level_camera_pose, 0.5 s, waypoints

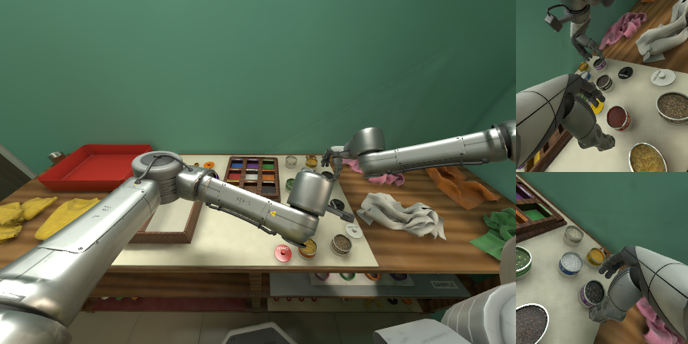R 301 481 545, 0 100 -1, -10 1 100, 71, tips 12 7 134, 25 95 136, 6 94 135, -11 43 72. L 161 469 325, -1 100 0, -39 -1 -92, 71, tips 12 -8 134, 26 -94 135, 6 -95 135, -11 -43 71. Base. Camera 566, 0 67 74, 100 0 0
R575620386500600499490501600071t500500500i500500500m500500500r500500500 L540617331499600500461499408071t500500500i500500500m500500500r500500500 B500500500

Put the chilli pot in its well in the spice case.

R575620386500600500490500600071t499499500r500500499 L543620331500600500459500409071m500499500r500500499
